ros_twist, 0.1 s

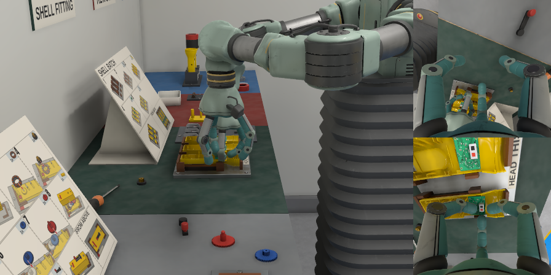R 481 84 40, 4 -5 -100, -80 60 -6, 19, tips 0 -19 132, 15 9 132, -14 7 131. L 480 287 127, 0 0 -100, 62 78 0, 70, tips 0 44 147, 38 -21 147, -37 -21 147. Base. Camera 457 1388 519, 5 -95 -31, -100 -4 -3

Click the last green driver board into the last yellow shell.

right_twist: {linear: {x: -0.006, y: -0.005, z: 0.040}, angular: {x: 0.06, y: -0.06, z: -0.09}}
right_gripper: {position: 0.020}
right_thumb: {thumb_x: 0.000, thumb_y: 0.000, thumb_z: 0.000}
right_index: {index_x: 0.000, index_y: 0.000, index_z: 0.000}
right_middle: {middle_x: -0.003, middle_y: 0.009, middle_z: 0.000}
left_twist: {linear: {x: 0.000, y: 0.000, z: 0.000}, angular: {x: 0.00, y: 0.00, z: 0.00}}
left_gripper: {position: 0.070}
left_thumb: {thumb_x: 0.000, thumb_y: 0.000, thumb_z: 0.000}
left_index: {index_x: 0.000, index_y: 0.000, index_z: 0.000}
left_middle: {middle_x: 0.000, middle_y: 0.000, middle_z: 0.000}
cmd_vel: {linear: {x: 0.000, y: 0.000}, angular: {z: 0.00}}
